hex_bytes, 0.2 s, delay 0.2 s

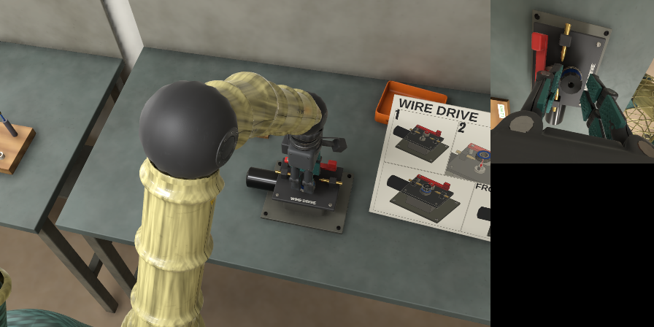R 33 1114 695, 0 100 0, -35 0 -94, 41. Base. Camera 2084, -8 83 55, 100 10 0

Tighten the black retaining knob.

7FF7F98027FF803312A2D800800800
